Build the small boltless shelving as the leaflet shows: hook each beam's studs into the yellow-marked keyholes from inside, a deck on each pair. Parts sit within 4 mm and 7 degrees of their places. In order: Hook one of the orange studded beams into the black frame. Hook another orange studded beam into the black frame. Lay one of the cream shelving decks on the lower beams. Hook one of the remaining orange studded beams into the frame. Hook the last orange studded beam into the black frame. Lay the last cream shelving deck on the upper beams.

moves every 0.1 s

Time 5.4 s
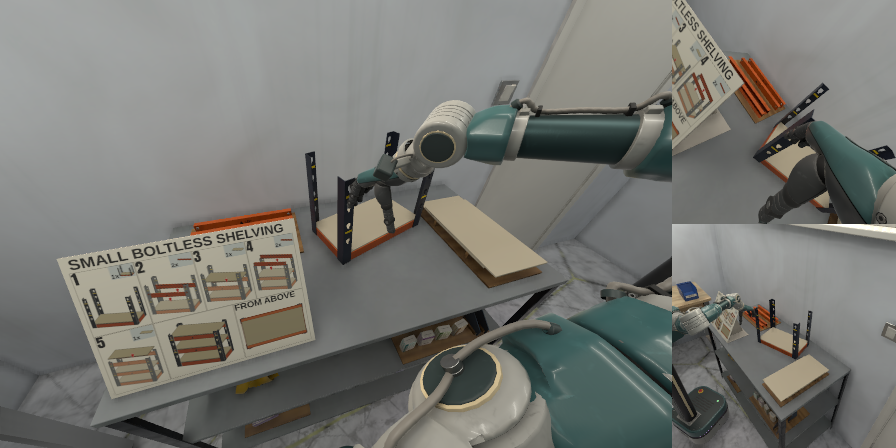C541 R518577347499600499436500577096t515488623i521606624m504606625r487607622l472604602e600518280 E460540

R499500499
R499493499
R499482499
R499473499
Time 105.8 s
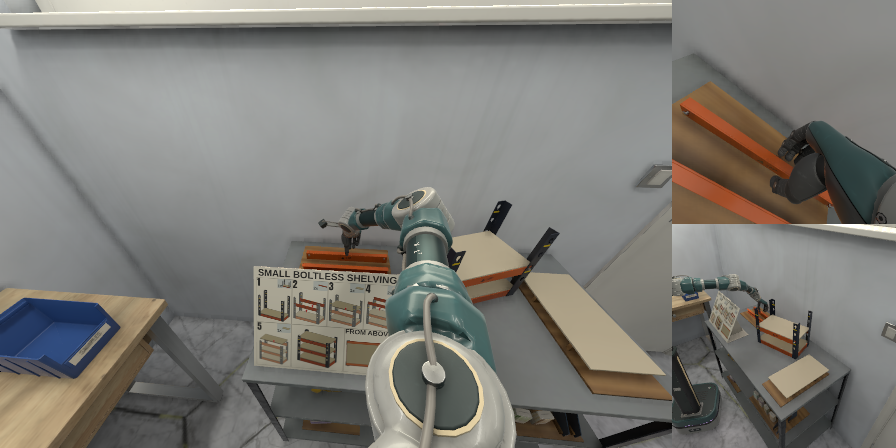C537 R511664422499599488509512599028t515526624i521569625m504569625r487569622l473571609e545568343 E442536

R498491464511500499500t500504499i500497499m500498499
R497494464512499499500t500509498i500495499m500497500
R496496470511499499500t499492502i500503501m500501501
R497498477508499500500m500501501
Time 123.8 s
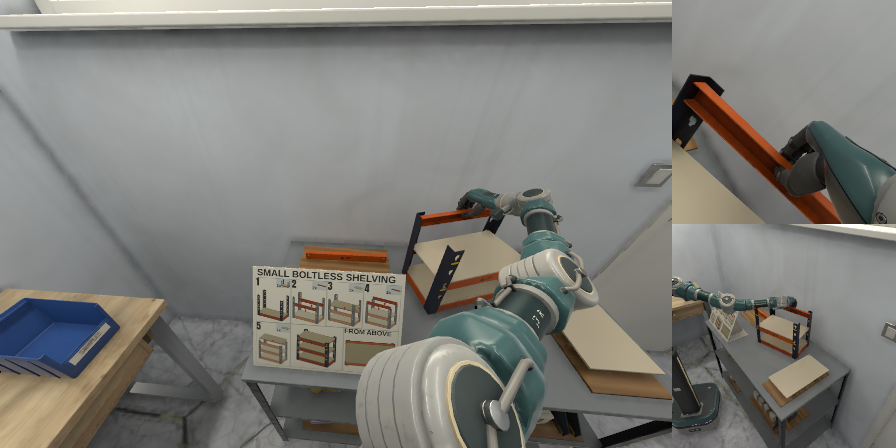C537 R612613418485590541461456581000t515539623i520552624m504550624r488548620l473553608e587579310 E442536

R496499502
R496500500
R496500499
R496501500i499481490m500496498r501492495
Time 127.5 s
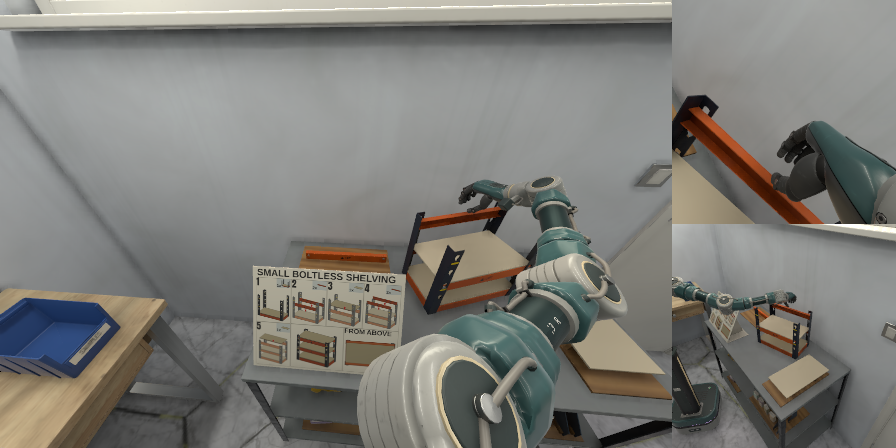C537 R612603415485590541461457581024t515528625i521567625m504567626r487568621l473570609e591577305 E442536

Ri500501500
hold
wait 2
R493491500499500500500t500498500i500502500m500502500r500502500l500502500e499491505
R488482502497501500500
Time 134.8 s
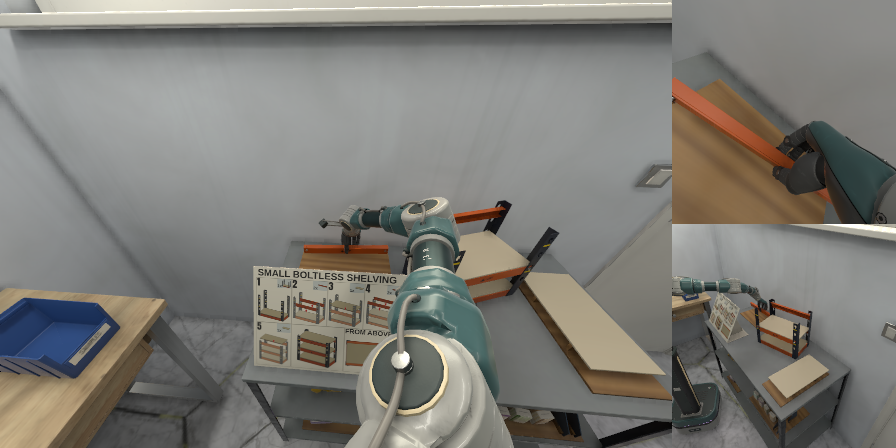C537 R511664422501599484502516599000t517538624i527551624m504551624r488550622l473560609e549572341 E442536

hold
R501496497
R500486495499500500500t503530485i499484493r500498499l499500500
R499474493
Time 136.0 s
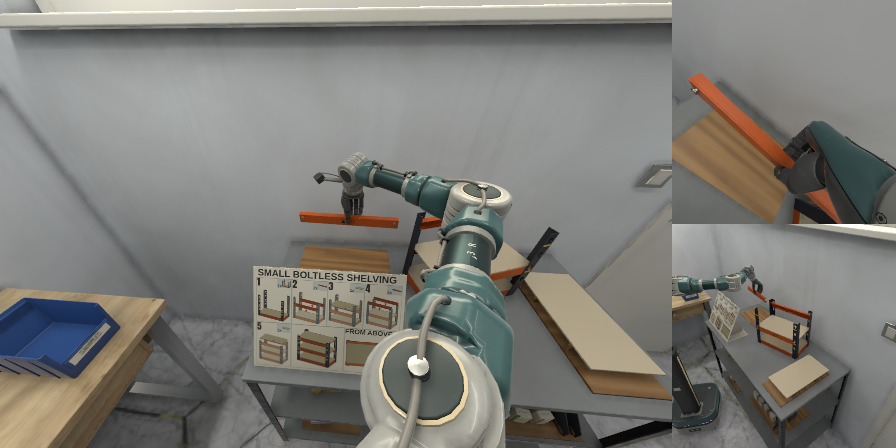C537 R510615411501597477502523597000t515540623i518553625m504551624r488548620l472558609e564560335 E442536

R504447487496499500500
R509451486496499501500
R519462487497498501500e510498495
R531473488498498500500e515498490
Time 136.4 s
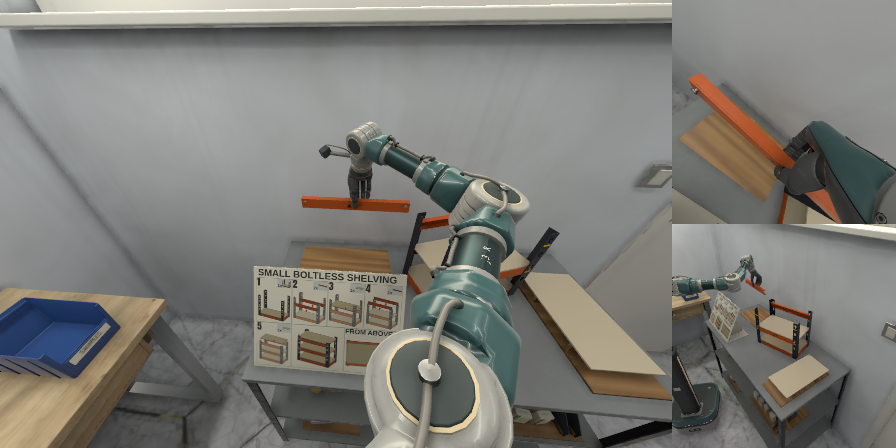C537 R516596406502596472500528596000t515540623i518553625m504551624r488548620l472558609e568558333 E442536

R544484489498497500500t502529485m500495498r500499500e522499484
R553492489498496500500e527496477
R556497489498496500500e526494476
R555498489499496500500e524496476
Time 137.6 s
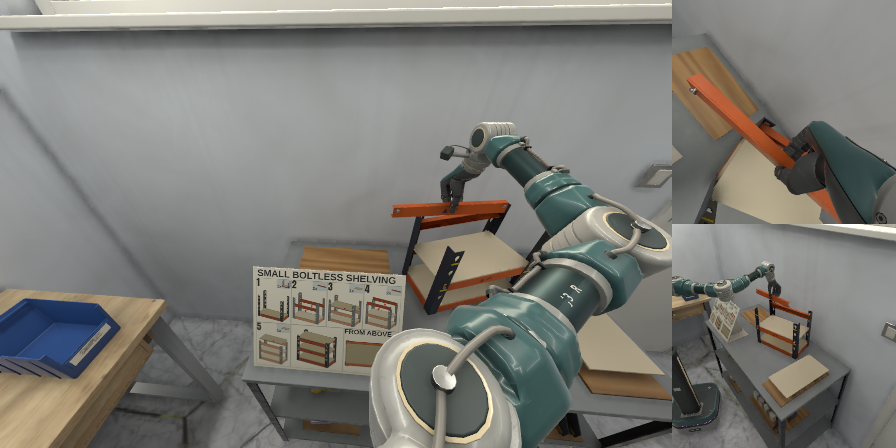C537 R590594394507595469483531593000t514540623i518553625m504551624r487548621l472559609e592556306 E442536

R555499489500496500500
R552501489500496500500
R547505491501496499500
R541511492501497499500
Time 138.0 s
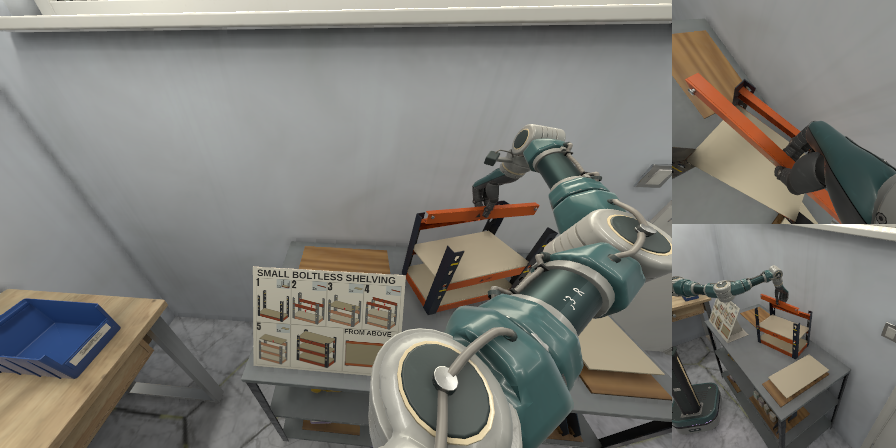C537 R613596390509595470478531592000t514540623i518553625m504551624r487548621l472559609e593557305 E442536

R530519494500498499500
R518526496
R507531497500499499500
R501531498
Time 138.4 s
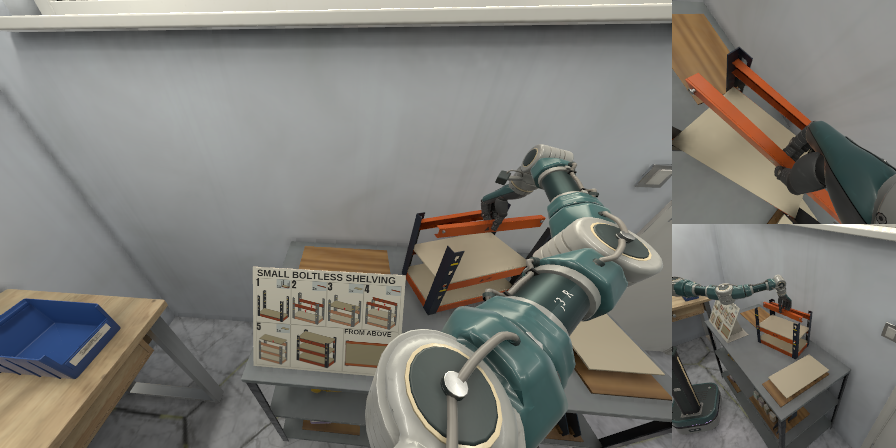C537 R621609389509595470476531592000t514540623i518553625m504551624r487548621l472559609e592561306 E442536

R499524498
R497515499
R497506499
R497501499
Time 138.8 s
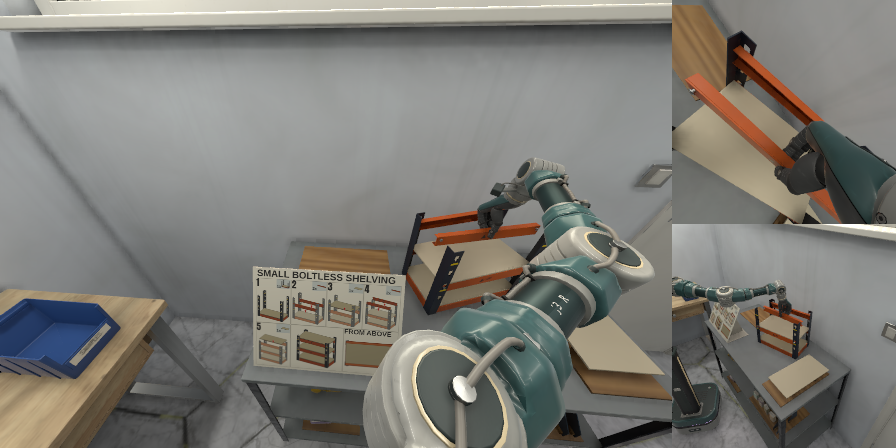C537 R621615389510595470476531592000t514540623i518553625m504551624r487548621l472559609e592565306 E442536

hold
hold
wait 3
R496499499t501529485m501496498
R495499499
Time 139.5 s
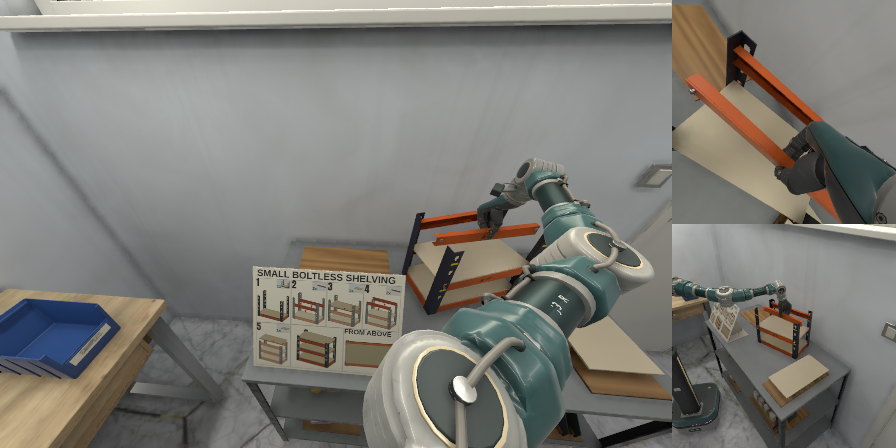C537 R621615389510595470476531592000t514540623i518553625m504551624r487548621l472559609e592565306 E442536

hold
hold
R498498497
R498497492500498501500
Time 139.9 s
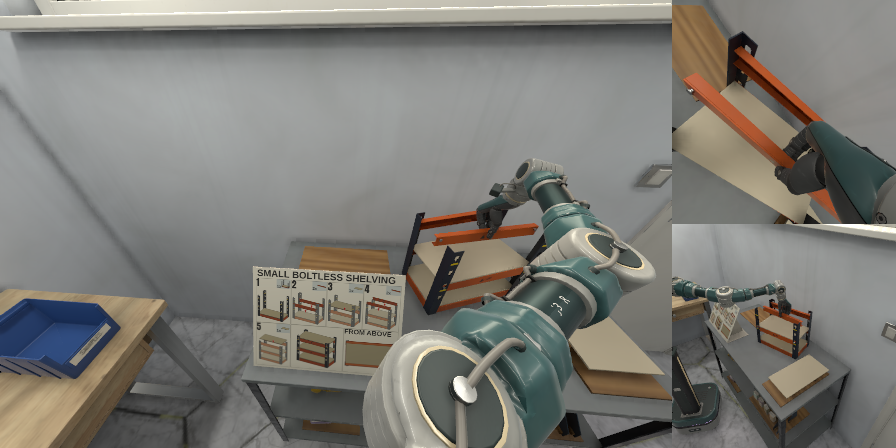C537 R620615389510595470476531592000t514540623i518553625m505552624r487549621l472559609e592566305 E442536

R497496485501497501500
R498497483501498501500
R499497484
R500498487500499500500
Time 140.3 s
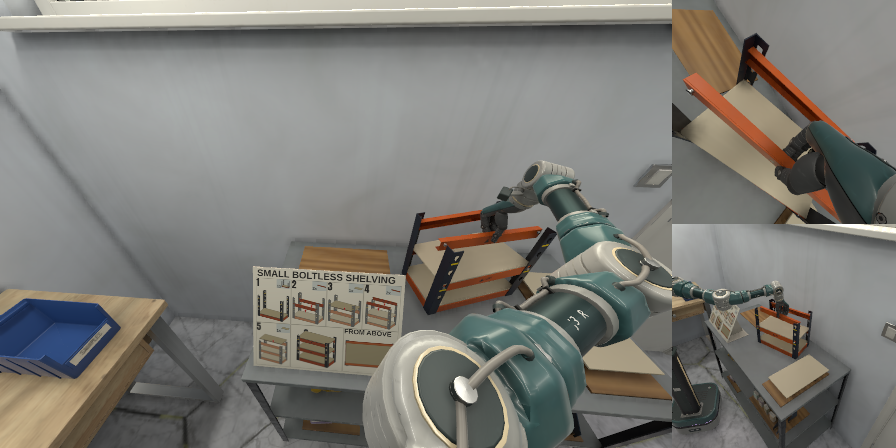C537 R620614383509595472473530592000t514540623i518553625m505552624r487549621l472559609e596567298 E442536

R501499489
R503499491500499500500
R503499491500498500500
R502498491500497500500
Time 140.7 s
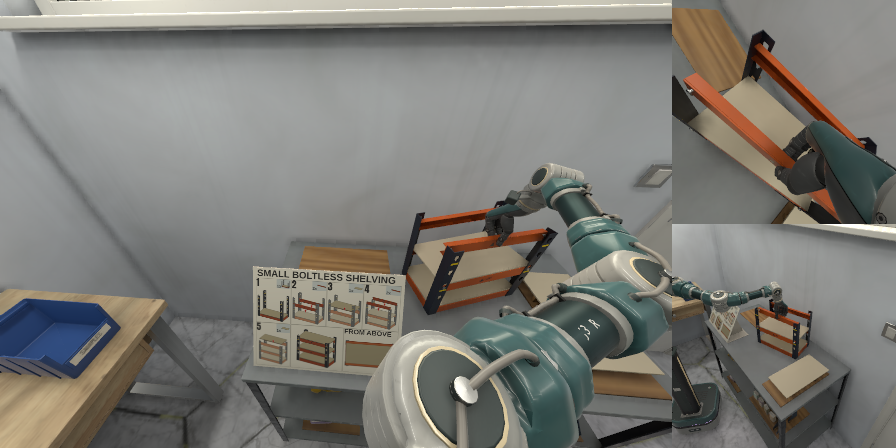C537 R622614379510595472471530591000t514540623i518553625m505552624r487549621l472559609e598567295 E442536

R500498491500496500500
R499499491500497500500
R497499492500498500500
hold
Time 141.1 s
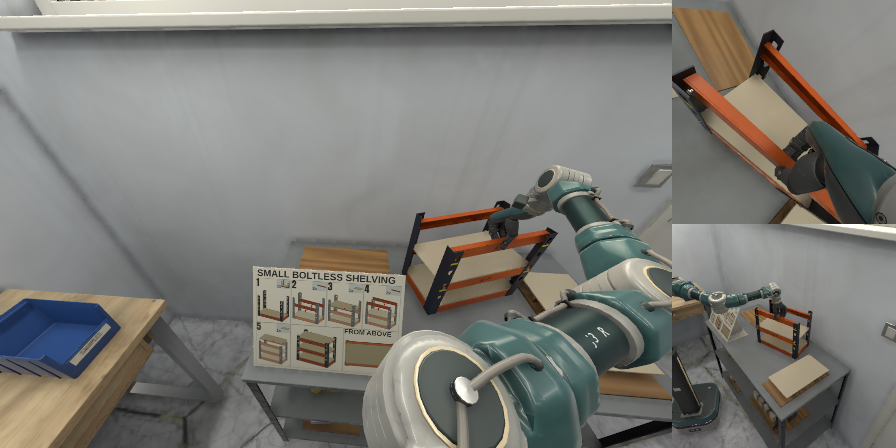C537 R623614376511595472467530590000t514540623i518553625m505552624r487549621l472559609e599568291 E442536

hold
R498499499
hold
hold
R498498499
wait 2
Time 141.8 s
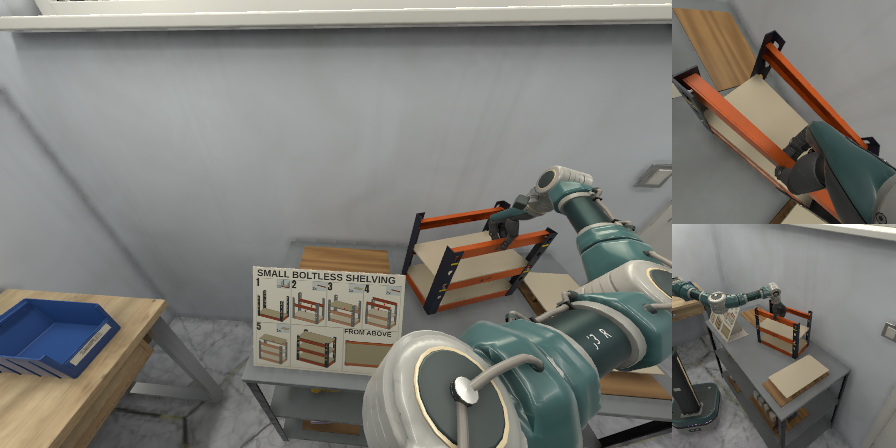C537 R623614375511595472467530590000t514540623i518553625m505552624r487549621l472559609e599568291 E442536

R499498496
R500498492
R500498492
R500499495
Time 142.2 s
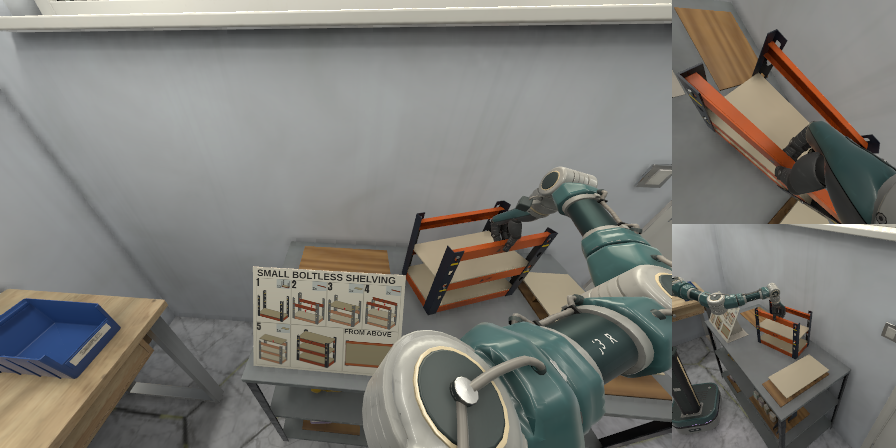C537 R624614373511595472467530590000t514540623i518553625m505552624r487549621l472559609e599568289 E442536

R499500497
R499501496
R499502496
R500504496
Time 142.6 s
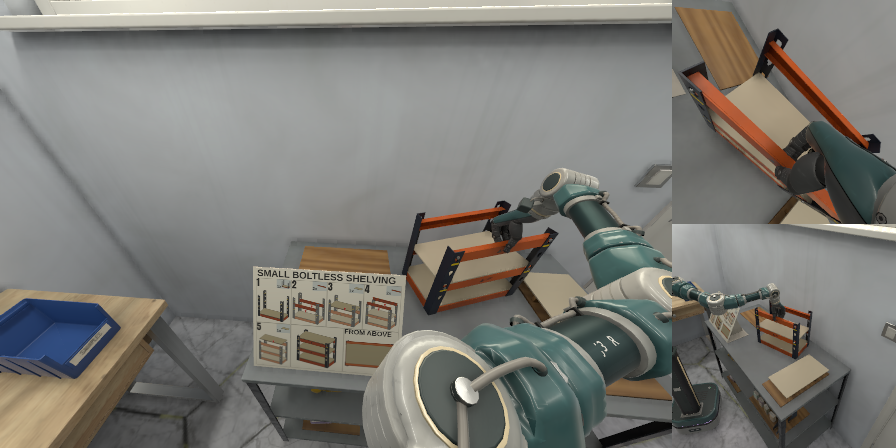C537 R624615373511595473467530590000t514540623i518553625m505552624r487549621l472559609e600568288 E442536

R500506496
R499508497t502528486i501481491l502499500
R499508498
R498506499499500500500i500483492l500499500
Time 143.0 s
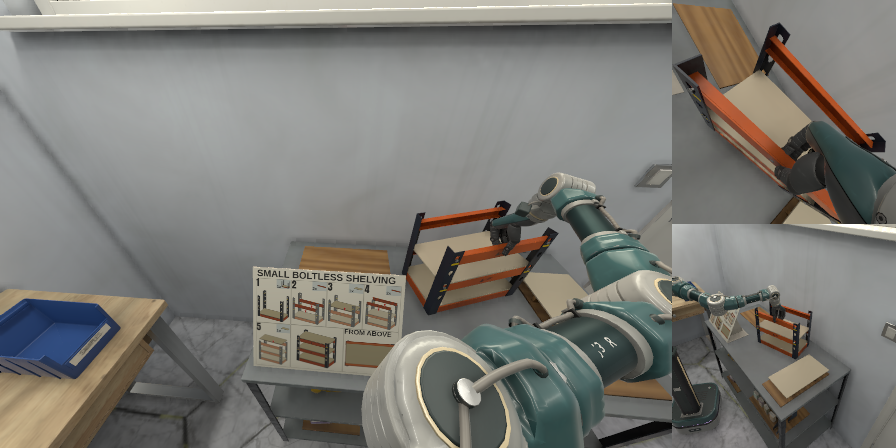C537 R624618373511596473467530590000t515540623i522553625m505552624r487549621l473558609e599570288 E442536

R497503500i498486494l499500500
R497501501t501529485i496490496
R497501501500500500500i495492497
Ri497486494l501499500
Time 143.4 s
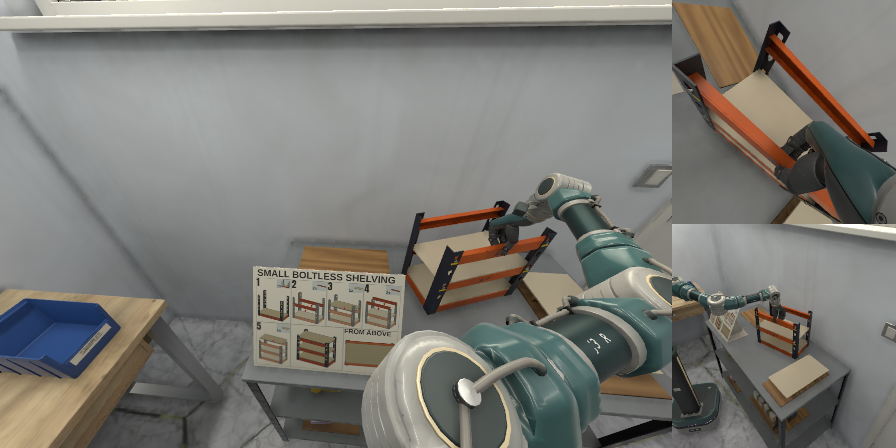C537 R624618374511595472468530590000t515540623i522554625m505552624r487549621l472558609e599570290 E442536

R498501502i498484493
hold
hold
R498500500502500500500t501522490i499488495m500497499
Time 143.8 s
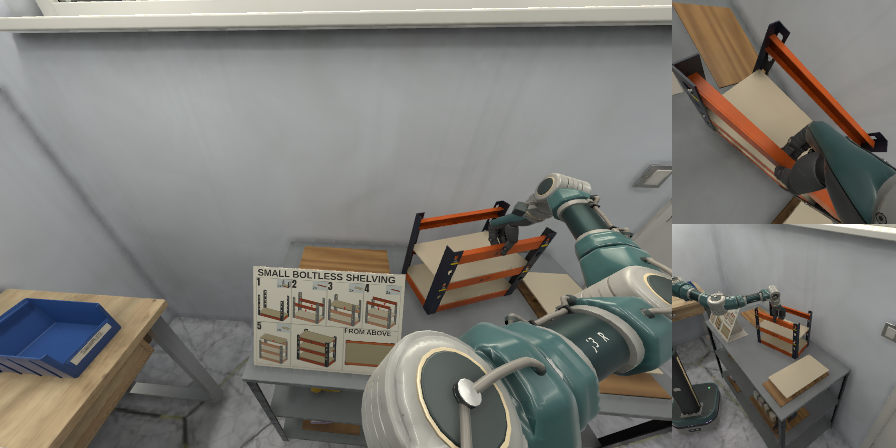C537 R624618374511595472468530590000t515540623i521553625m505552624r487549621l473557609e599570291 E442536

R498499499503500500500t500508498i500496499m500499500r500499500
R498498499503500501500t500499500i500501500m500501500r500501500l500501500
R498499499503500501500t500499500i500501500m500502500r500502500l500502500
R498499499504500501500t500499499i500502500m500503500r500503500l500503500
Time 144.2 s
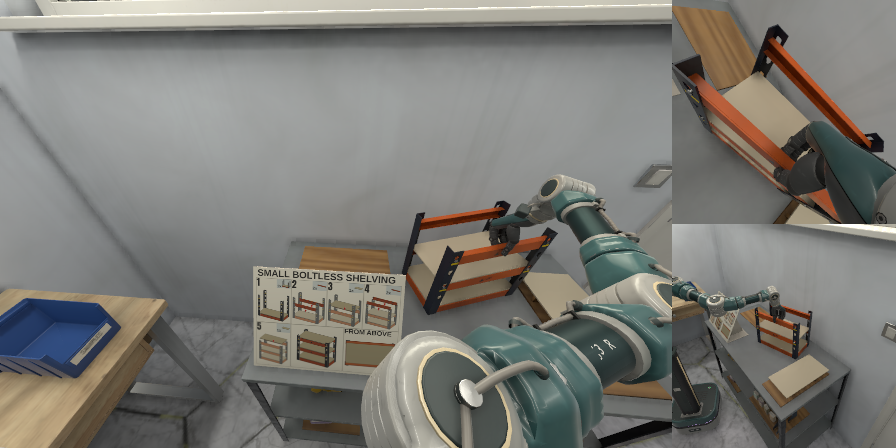C537 R624618374510597476467526591002t514537624i521555625m505553624r487549621l473558609e600571288 E442536

R498498499504500501500t500499499i500503500m500503500r500503500l500503500
R498499500503500501500t500496500i500507500m500506501r500507500l500506500
R498499500503500500500t500489500i500511500m500512501r500513500l500509500
R499499499504500500500t501484500i500512500m500514501r500517501l500510500
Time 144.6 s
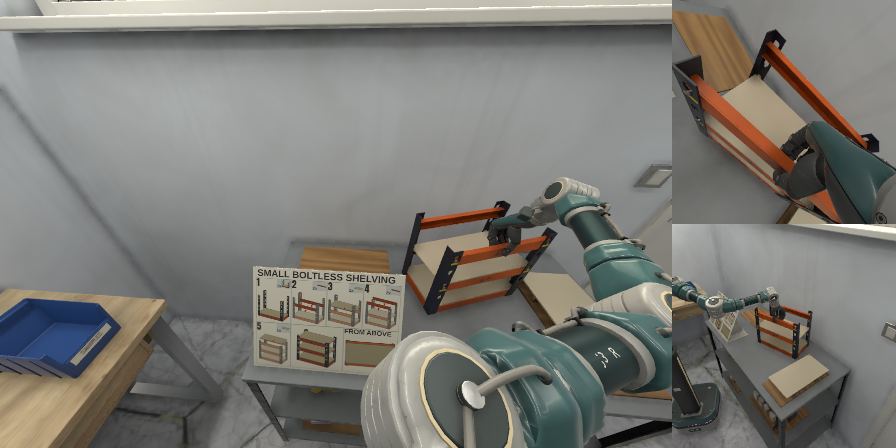C537 R624618374509598481467521592014t514532624i521561625m505560625r487557621l472565609e600573286 E442536

R499500499504500501500t501490500i500509500l500508500
R499500499503500501500t500497500r500507500
R498498500503500501500t500503501i500499500m499500500r500499500l500499500
R498490501t500510499i500495499m499497499r500498500
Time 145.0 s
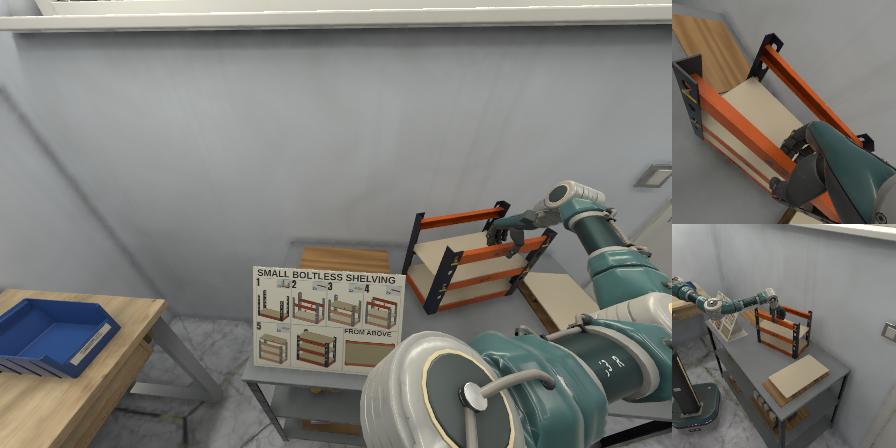C537 R624617374508599486467516593032t515523624i521570625m504570625r487569621l472572609e600575283 E442536

R498481501t500503500i500498500m500498500
R497474502t501508498i500497499m500498499
R497470502t501515496i500493498m500496499
R498468502t500501500i500499500m500499500
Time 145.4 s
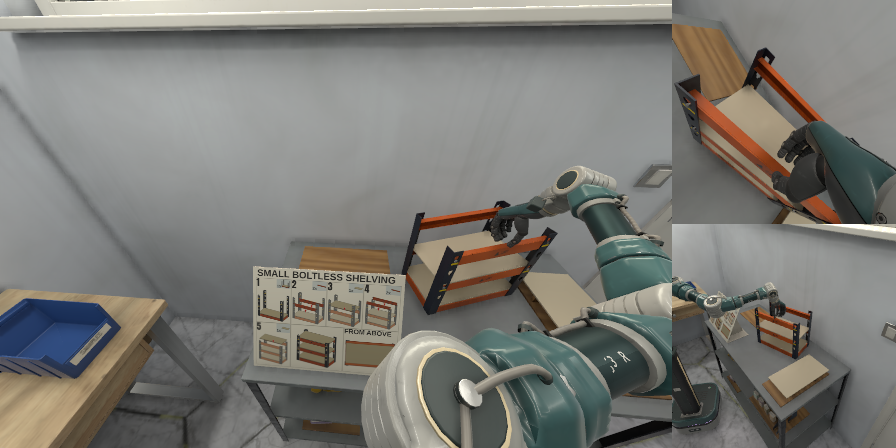C537 R624607375507599487467515593017t516533622i521564624m504566624r487568622l472570609e601570285 E442536

R498468501t500504499i500498500m500498500
R498473500t499489503i500505502m500502501
R498480499
R498489500
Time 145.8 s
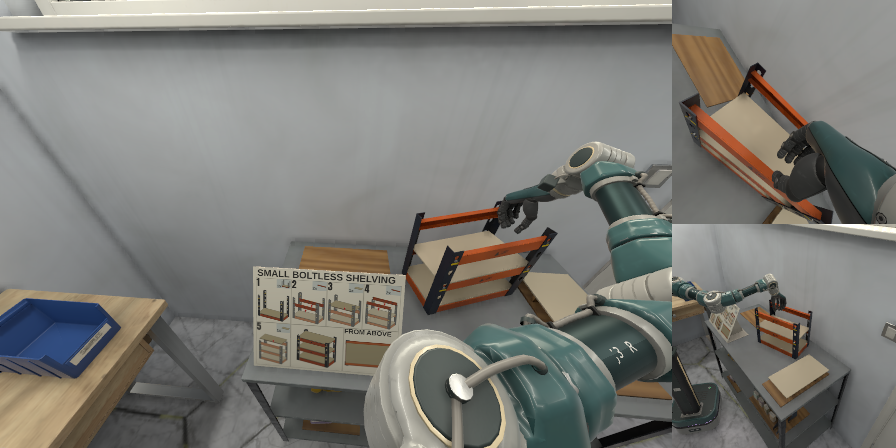C537 R624596376508599487467515593022t515529624i521566625m504566625r487568622l472570609e601564287 E442536

hold
hold
hold
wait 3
R499499499
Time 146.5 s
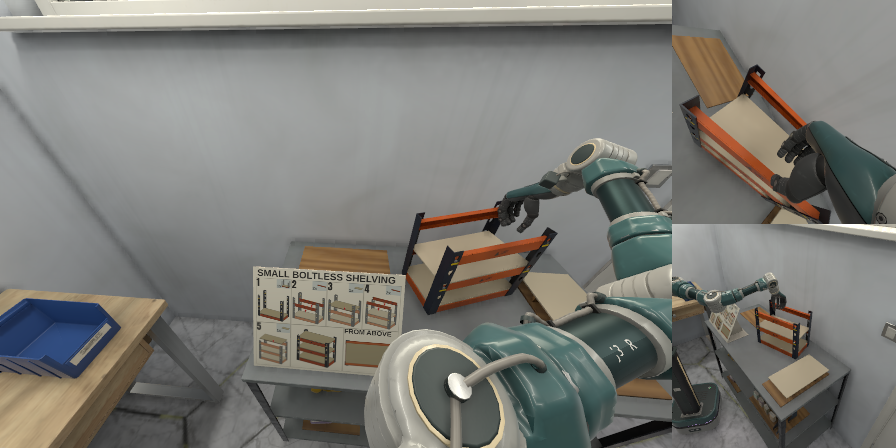C537 R624595376507599486467515593026t515526624i521567626m504567625r487568622l472570609e600564287 E442536

hold
hold
hold
B499500500
B495499499
